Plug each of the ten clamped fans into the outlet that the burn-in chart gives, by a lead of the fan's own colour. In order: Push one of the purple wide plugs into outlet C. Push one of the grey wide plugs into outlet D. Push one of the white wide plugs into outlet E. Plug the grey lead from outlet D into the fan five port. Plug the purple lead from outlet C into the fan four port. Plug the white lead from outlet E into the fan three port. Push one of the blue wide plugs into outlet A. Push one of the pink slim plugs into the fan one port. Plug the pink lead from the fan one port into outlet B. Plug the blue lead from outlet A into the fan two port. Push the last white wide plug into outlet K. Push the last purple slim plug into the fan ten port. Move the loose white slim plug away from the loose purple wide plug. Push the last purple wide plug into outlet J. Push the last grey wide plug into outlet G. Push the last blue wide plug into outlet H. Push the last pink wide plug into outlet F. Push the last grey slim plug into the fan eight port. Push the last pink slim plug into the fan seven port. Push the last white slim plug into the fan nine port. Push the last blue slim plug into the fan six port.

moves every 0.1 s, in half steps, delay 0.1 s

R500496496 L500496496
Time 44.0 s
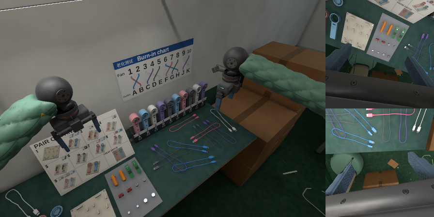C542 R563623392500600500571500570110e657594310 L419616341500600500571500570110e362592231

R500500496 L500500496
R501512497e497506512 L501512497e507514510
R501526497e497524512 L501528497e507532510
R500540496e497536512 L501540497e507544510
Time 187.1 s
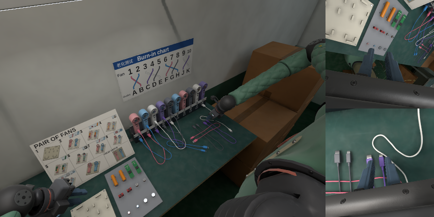C542 R568703447469588535575500566016e691591446 L418650304531587539554450567024e436587162

R503534501498504501500
R504520498
R504508498
hold
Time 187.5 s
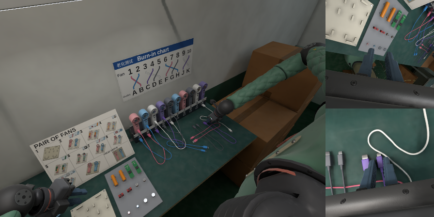C542 R568709447470589536577500564016e690594447 L418650304531587539554450568024e436587162

hold
R502498499501500502484
hold
hold
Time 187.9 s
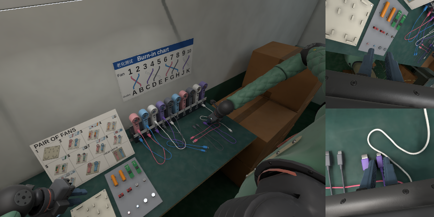C542 R568710447470588536577500564012e690594447 L418650304531587539554450567024e436587162

hold
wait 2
R503480501
R503458503
R507438515500502500500
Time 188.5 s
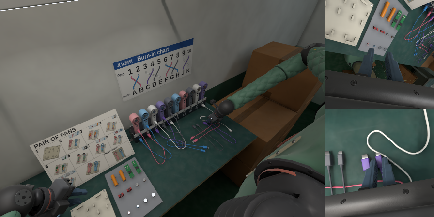C542 R568707447470588536577500564011e691592446 L418650304531587539554450567024e436587162

R510424531500504500500e520456495
R516426554500506500500
R521434576500508500500
R523444584500508500500
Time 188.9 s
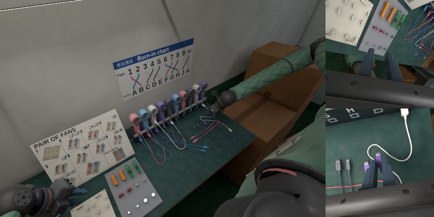C542 R570692456471588537579500561011e698583443 L418650304531587539554450567024e436587162

R518450588500508500500
R506464581
R496478572502504499500
R484492558e467490519
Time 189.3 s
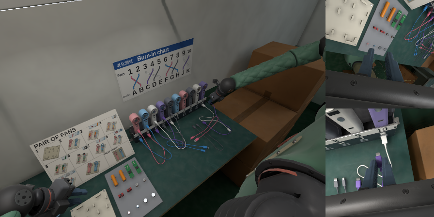C542 R573683474473588538582500557011e700580442 L418650304531587539554450568024e436587162

R479500540
R487502519
hold
hold
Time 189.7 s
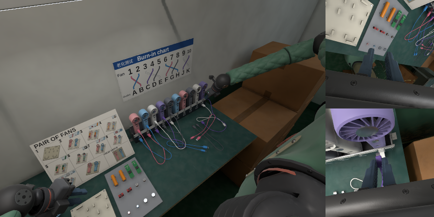C542 R569684482474588539583500556011e696579445 L418650304531587539554450567024e436587162

hold
hold
hold
hold
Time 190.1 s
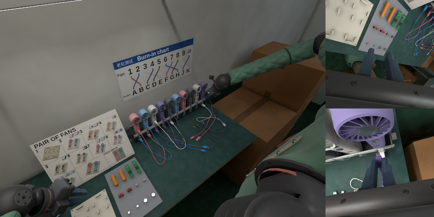C542 R569684482473588539582500557011e696579445 L418650304531587539554450567024e436587162

R499498507
R498498514
R498496514
R498496510
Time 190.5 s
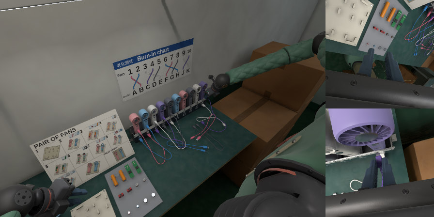C542 R569684484474588539582500557011e695579445 L418650304531587539554450568024e436587162

R497498508
R495498509
R492496512
R491498515
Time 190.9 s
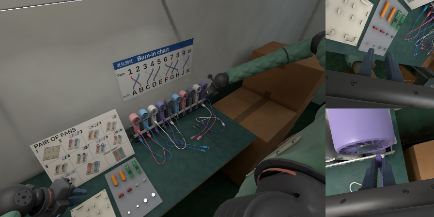C542 R568684485474589539583500557011e694579446 L418650304531587539554450567024e436587162

R491498515
hold
R501498502
R505498496
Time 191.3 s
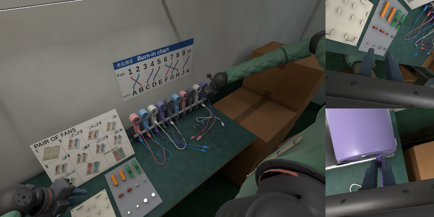C542 R567684486474589538583500556011e693579446 L418650304531587539554450567024e436587162

hold
hold
hold
hold
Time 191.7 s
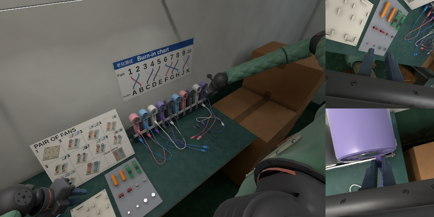C542 R567684486474588539583499556011e694579446 L418650304531587539554450568024e436587162

hold
R500496500
R497496503
hold
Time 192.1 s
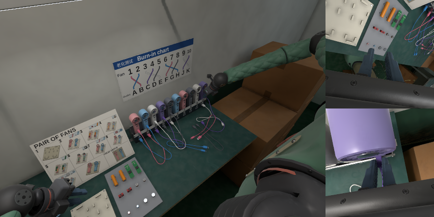C542 R567684486474588539583500556011e693579446 L418650304531587539554450567024e436587162

R498498505501500502510
R499498503
R502494499
R510482489
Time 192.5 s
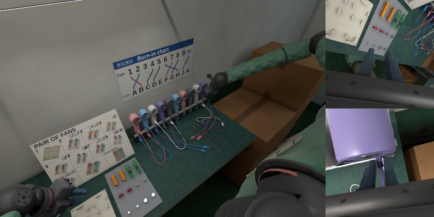C542 R567684487474588539583500556021e693579446 L418650304531587539554450567024e436587162

R519468478
R531464457497508497500
R541470435491516495500e521488488
R550490418485524491500e520492491 Le490500511
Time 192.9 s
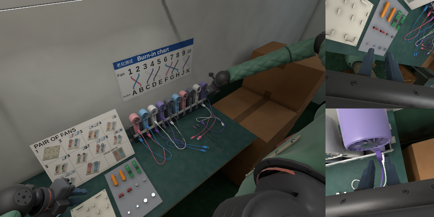C542 R571678480476589538585500553021e700577443 L418650304531587539554450568024e436586162

R553512410480530489497e511500495
R555526403477534488500e511510495
R554530401476536491500e506514495
R554540401475536494500e506514495
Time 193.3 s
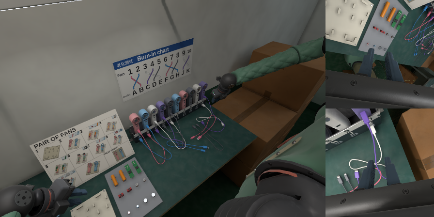C542 R582680460490595529594500533018e704578440 L418650304531587539554450567024e436587162

R553548408475532494500e505518496
R540562429480526496500e495522502
R526572451488518497500e483526510
R513564476e475522513
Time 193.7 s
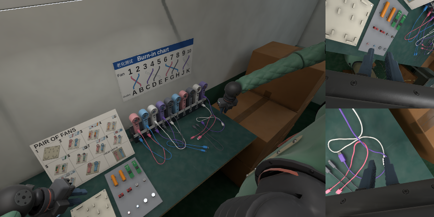C542 R591692443498599516599500511018e704583440 L418650304531587539554450567024e436587162

R506548493
R502526499
R502506499
hold
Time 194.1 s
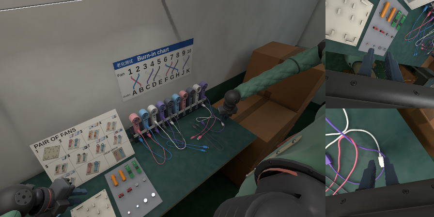C542 R592701441499599514600500509018e702585441 L418650304531587539554450568024e436587162

hold
R502516495498506501500
R501534493498512501500
R502540495
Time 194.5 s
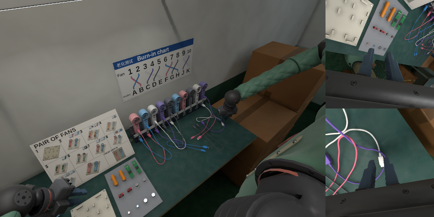C542 R592704440499599513600500506018e700587442 L418650304531587539554450567024e436587162

R501532497
R502518499
R502506499
R504500498
